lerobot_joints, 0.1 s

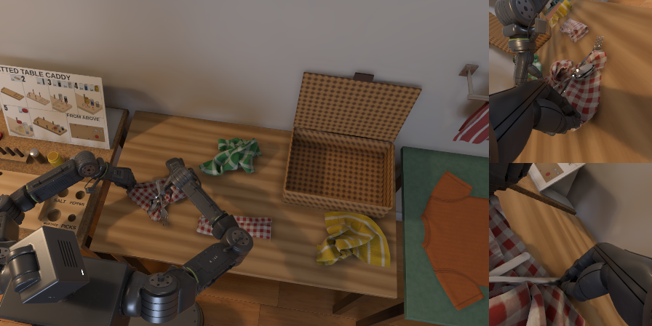R joints 46 34 -64 92 40 -46 21, 571 -73 14, 11 8 -99, 81 57 14, 0, tips 12 35 103, 18 43 105, 4 41 105, -11 42 102, -23 44 92. L joints 44 38 -58 99 75 -64 -33, 476 73 36, 0 0 -100, -18 98 0, 0, tips 12 -36 105, 18 -44 106, 3 -43 106, -10 -38 102, -23 -40 92. Torso joints 696. Base. Camera -51 -435 1420, 45 6 -89, 15 -99 1
{"right_j1.pos": 46.0, "right_j2.pos": 34.1, "right_j3.pos": -64.2, "right_j4.pos": 92.2, "right_j5.pos": 40.3, "right_j6.pos": -45.7, "right_j7.pos": 20.6, "right_grip.pos": 0, "right_thumb_x.pos": 12.1, "right_thumb_y.pos": 35.1, "right_thumb_z.pos": 103.4, "right_index_x.pos": 17.6, "right_index_y.pos": 42.6, "right_index_z.pos": 105.5, "right_middle_x.pos": 3.6, "right_middle_y.pos": 40.8, "right_middle_z.pos": 104.7, "right_ring_x.pos": -10.7, "right_ring_y.pos": 42.3, "right_ring_z.pos": 101.8, "right_little_x.pos": -23.2, "right_little_y.pos": 43.9, "right_little_z.pos": 91.5, "left_j1.pos": 44.3, "left_j2.pos": 37.6, "left_j3.pos": -57.6, "left_j4.pos": 99.4, "left_j5.pos": 75.3, "left_j6.pos": -63.9, "left_j7.pos": -33.5, "left_grip.pos": 0, "left_thumb_x.pos": 11.5, "left_thumb_y.pos": -35.8, "left_thumb_z.pos": 104.9, "left_index_x.pos": 18.2, "left_index_y.pos": -43.9, "left_index_z.pos": 106.1, "left_middle_x.pos": 3.0, "left_middle_y.pos": -43.0, "left_middle_z.pos": 106.1, "left_ring_x.pos": -10.4, "left_ring_y.pos": -38.3, "left_ring_z.pos": 102.4, "left_little_x.pos": -22.8, "left_little_y.pos": -40.0, "left_little_z.pos": 91.7, "t1.pos": 695.5, "forward.pos": 0.0, "left.pos": 0.0, "turn_left.pos": 0.0}

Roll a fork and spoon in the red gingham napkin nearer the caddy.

{"right_j1.pos": 45.7, "right_j2.pos": 33.8, "right_j3.pos": -64.3, "right_j4.pos": 91.6, "right_j5.pos": 40.0, "right_j6.pos": -45.3, "right_j7.pos": 20.5, "right_grip.pos": 0, "right_thumb_x.pos": 13.0, "right_thumb_y.pos": 38.7, "right_thumb_z.pos": 102.8, "right_index_x.pos": 17.6, "right_index_y.pos": 40.6, "right_index_z.pos": 104.5, "right_middle_x.pos": 3.7, "right_middle_y.pos": 40.1, "right_middle_z.pos": 104.3, "right_ring_x.pos": -10.7, "right_ring_y.pos": 42.2, "right_ring_z.pos": 101.9, "right_little_x.pos": -23.1, "right_little_y.pos": 43.9, "right_little_z.pos": 91.6, "left_j1.pos": 44.3, "left_j2.pos": 37.5, "left_j3.pos": -57.6, "left_j4.pos": 99.3, "left_j5.pos": 75.4, "left_j6.pos": -63.9, "left_j7.pos": -33.5, "left_grip.pos": 0, "left_thumb_x.pos": 17.2, "left_thumb_y.pos": -71.7, "left_thumb_z.pos": 83.5, "left_index_x.pos": 15.4, "left_index_y.pos": -21.5, "left_index_z.pos": 94.9, "left_middle_x.pos": 4.0, "left_middle_y.pos": -31.5, "left_middle_z.pos": 99.8, "left_ring_x.pos": -10.4, "left_ring_y.pos": -38.9, "left_ring_z.pos": 102.4, "left_little_x.pos": -23.2, "left_little_y.pos": -40.2, "left_little_z.pos": 91.7, "t1.pos": 695.5, "forward.pos": -0.1, "left.pos": -0.1, "turn_left.pos": 0.0}
